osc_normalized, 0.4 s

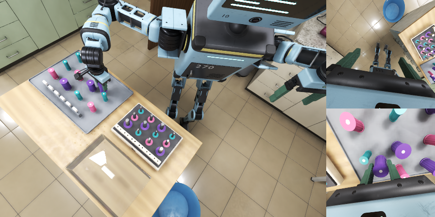R 199 -569 952, 1 -1 -100, -62 -79 0, 37. L 412 128 1285, 0 0 -100, 0 -100 0, 110. Base. Camera 695 -343 1692, -46 11 -88, -1 99 13

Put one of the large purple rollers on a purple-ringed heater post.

[0.088, 0.091, 0.508, 0.000, 0.000, 0.000, 0.52, 0.000, 0.000, 0.000, 0.000, 0.000, 0.000, -1.00, 0.000, 0.000, 0.000]
